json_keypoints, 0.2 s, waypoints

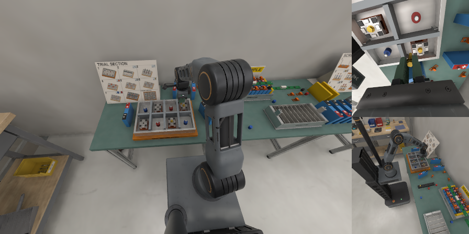R 513 80 170, 0 -1 -100, 100 -2 0, 12. Base. Head -5 56. Camera 11 160 718, 56 -5 -83, -9 -100 0
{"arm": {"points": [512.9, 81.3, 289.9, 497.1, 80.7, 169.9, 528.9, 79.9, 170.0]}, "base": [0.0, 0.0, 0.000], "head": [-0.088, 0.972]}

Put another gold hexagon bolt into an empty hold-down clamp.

{"arm": {"points": [523.4, 134.6, 289.9, 513.9, 131.4, 169.9, 533.4, 135.9, 169.9]}, "head": [-0.089, 0.970]}
